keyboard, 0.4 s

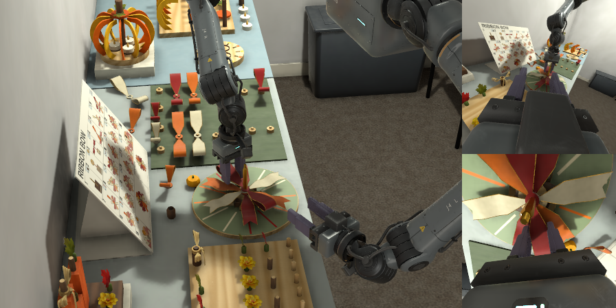R -16 1205 1508, 0 100 -1, -82 -1 -58, 34. L 137 1034 1169, -62 1 78, 78 1 62, 49. Base. Camera 1255, -1 60 80, 100 2 0

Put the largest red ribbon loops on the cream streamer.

R> z15
